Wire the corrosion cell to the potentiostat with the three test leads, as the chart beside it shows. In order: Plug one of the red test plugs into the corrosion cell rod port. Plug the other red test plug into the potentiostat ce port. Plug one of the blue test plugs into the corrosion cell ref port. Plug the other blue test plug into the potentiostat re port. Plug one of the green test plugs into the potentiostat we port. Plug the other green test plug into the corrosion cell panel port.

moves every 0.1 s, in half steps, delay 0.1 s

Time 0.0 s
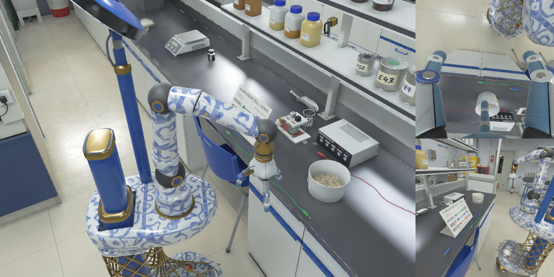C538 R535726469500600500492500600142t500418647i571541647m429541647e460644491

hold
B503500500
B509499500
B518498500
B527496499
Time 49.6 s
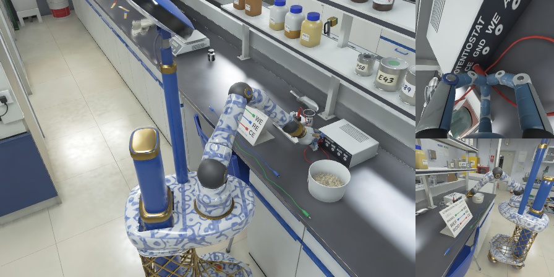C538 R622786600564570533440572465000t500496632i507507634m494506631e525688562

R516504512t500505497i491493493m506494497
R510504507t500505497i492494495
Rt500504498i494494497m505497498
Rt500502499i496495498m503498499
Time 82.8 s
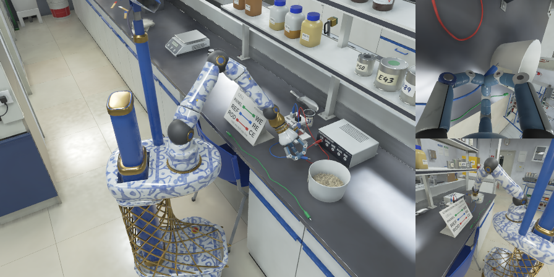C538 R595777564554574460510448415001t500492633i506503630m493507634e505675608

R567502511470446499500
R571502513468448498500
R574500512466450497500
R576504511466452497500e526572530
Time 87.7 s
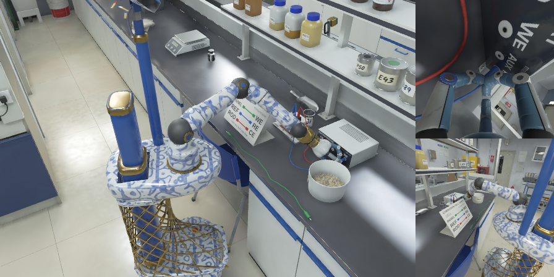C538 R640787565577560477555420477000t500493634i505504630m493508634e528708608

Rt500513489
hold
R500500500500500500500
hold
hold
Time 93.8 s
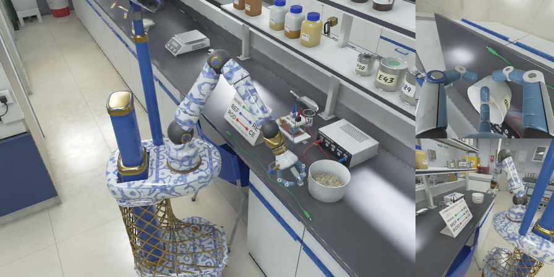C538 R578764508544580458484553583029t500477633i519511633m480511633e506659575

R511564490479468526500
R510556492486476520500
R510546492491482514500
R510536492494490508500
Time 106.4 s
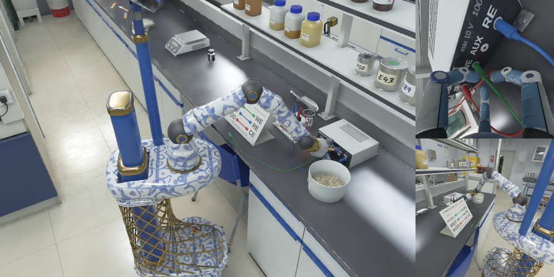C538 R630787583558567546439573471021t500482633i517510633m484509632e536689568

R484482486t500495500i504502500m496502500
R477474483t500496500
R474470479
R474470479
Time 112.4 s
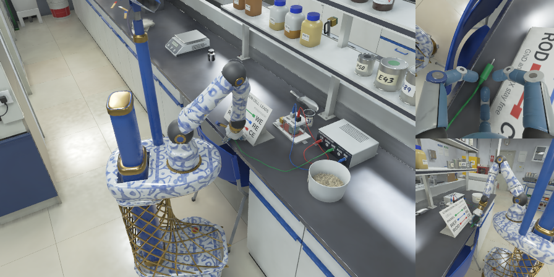C538 R519794628493582557580471552028t500479631i520512632m482512632e518666565

Rt500502502i496497500m502496501
Rt500501502i496498500m502495501
Rt500502502i496498500
Rt500502502i496498500m502495501
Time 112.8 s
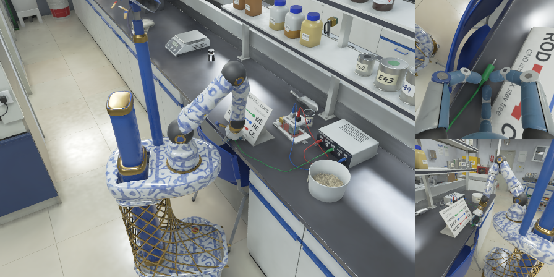C538 R519794628493582557580471552018t500485631i515508633m486512632e518666566

Rt500502502i500501500m502495501
Rt500497501m502495500
Rt500497501i501499500m503495500
Rm503495500
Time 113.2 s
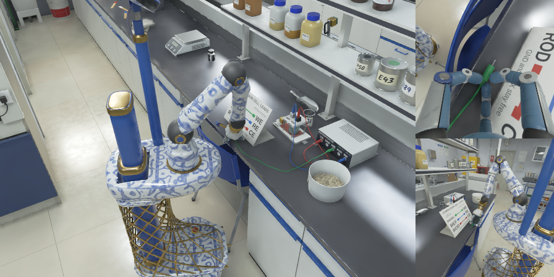C538 R519794628493582557580471552013t500487631i514510633m490509632e518667565

hold
Rt500501501i497497498m501497498
R501502503t500502500i495497497m501496497
R501496503
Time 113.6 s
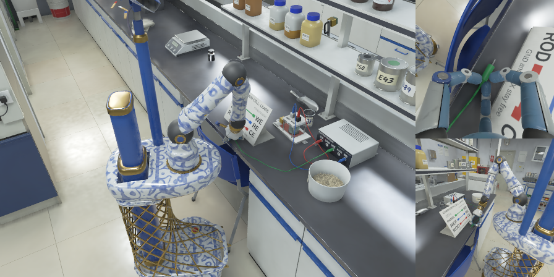C538 R519794628493582557580471552011t500486631i515509633m493507632e519667565

R502484501
R500470500t500504498i497498499m504497497
R500458500t500504498i497497498
R500456500t500504498i496497498m506497497
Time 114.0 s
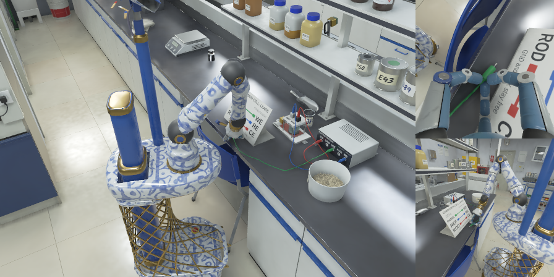C538 R519791628493582557580471552007t500487631i510507630m493505631e516665564

R501472498t500504499i496497498m506495496
Rt500505498i495497498m507494495
Ri495498498m508494494
Ri497499499m506494495
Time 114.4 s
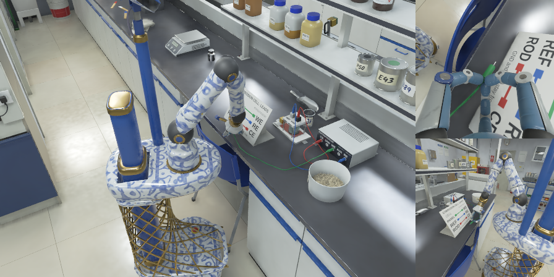C538 R519785628493582557580471552003t500489631i508504629m494506632e511660562

R500496500t500506497i496498498m508493493
R503482495t500507496i494497497m510492492
R504466486t500508496i494497496m511492491
R512450470i494497496
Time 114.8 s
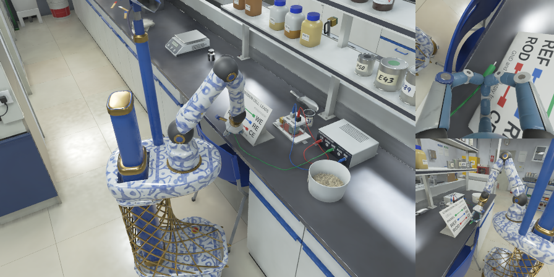C538 R520784628493582557580471552002t500489632i507503629m493506633e509659561

R521438455t500509495i493497495m512491490
R532430435t500510494i491496494m514490488
R543426421t500511493i490495493m515489487
R553428414t500511492i489495492m516488485
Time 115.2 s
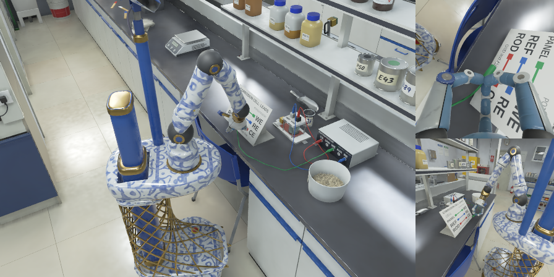C538 R524771619493582558581470551001t500490632i506503629m494506633e493650560

R561434416t500512491m517488484
R572438421i488495491
R581442425497498501500
R588444428495498497500
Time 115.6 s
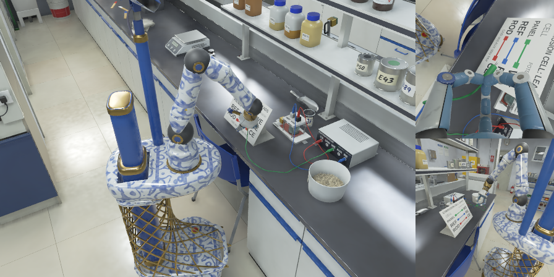C538 R536757601493581558581470551001t500490632i506502629m494506634e484647557

R591448436493498492500
R596448454488496483500
R599452473480494477500
R599454500473492472500
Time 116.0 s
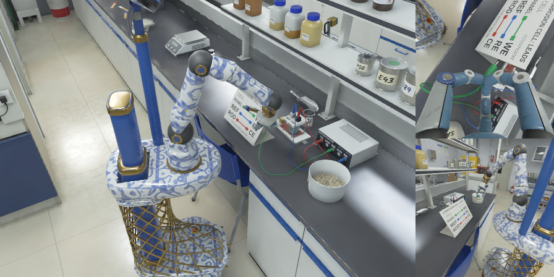C538 R555745588497585553578469555001t500490632i506502629m494506634e488649554

R597458525470492469500
R588464547469490468500
R576468564468490470500
R562474580464488468500
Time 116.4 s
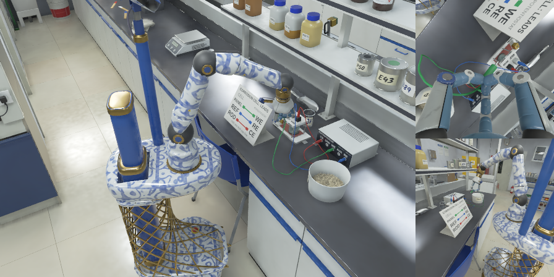C538 R575737590511593534567468566000t500490632i506502629m494506634e493650558

R546478592462488467500
R523482603461488469500
R501486608460488473500
R480492610459488474500
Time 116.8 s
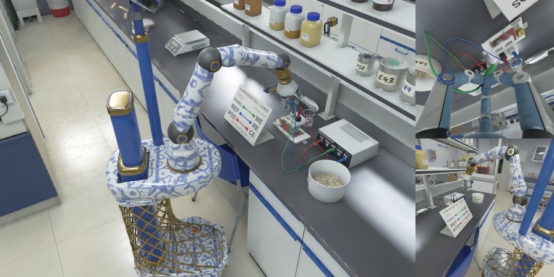C538 R586732607529595510555475580000t500491632i506502629m494506634e496652568

R468498608458488476500
R460504605459490479500
R461508608458490481500
R474518609460492482500
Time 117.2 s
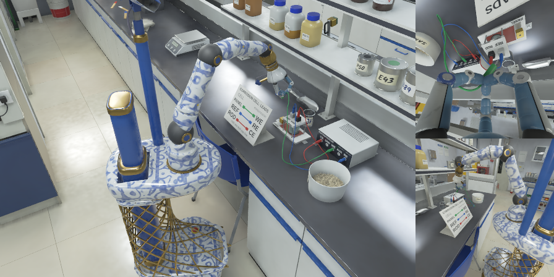C538 R582731628544589485545493589000t500491632i506502629m494506634e496656584

R492530609461492484500
R526546596464494488500
R554562578469496490500
R567580555479496493500
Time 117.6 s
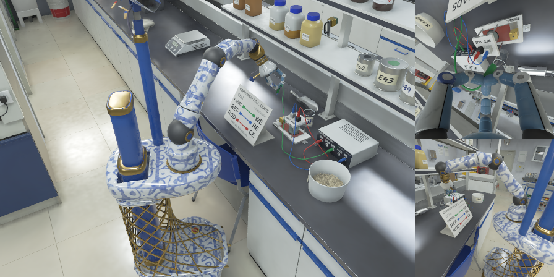C538 R582736649554576464541514590000t500491632i506502629m494506634e501672607

R565594537
R539596511
R512592492
R491576485
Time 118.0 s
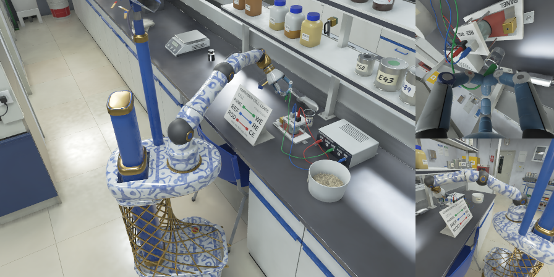C538 R594753657556571457540522589000t500491632i506502629m494506634e510696620

R485556484
R486540487
R489526490
R494514495t500509494i492497495m513490489
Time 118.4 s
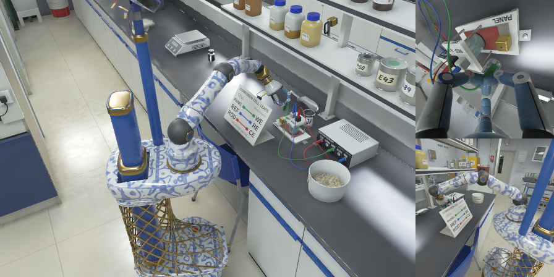C538 R592766654557571458540521589000t500491632i506502629m494506634e509695620

Rm512490489
R498500499
hold
hold
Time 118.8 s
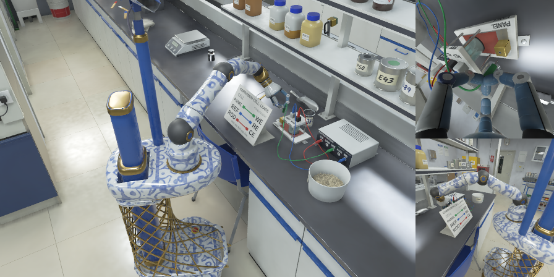C538 R591768654557571458540521589000t500491633i506502629m494506634e509694620

R498502499497504497500
R496506498494506493500
R496510498492508490500
R496512498492510490500
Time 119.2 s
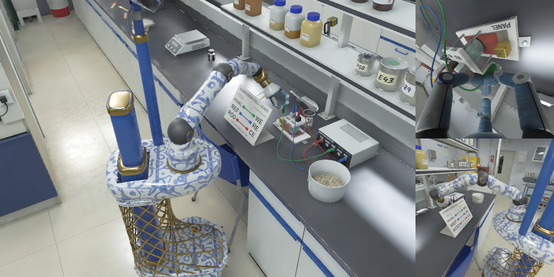C538 R590769653558568455543522588000t500491633i506502629m494506634e509696621

R496512498492510490500
R498510499492508488500
R497508501493506490500
R498506499
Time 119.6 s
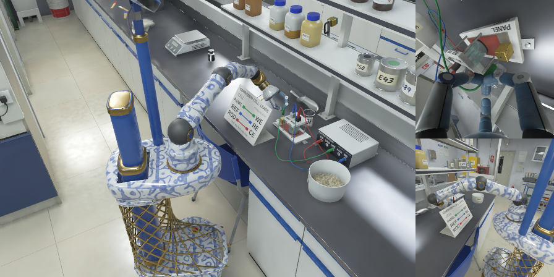C538 R590771653560560447550523583000t500491633i506502629m494506634e508703625

hold
R500500500498500499500
R500500500
hold
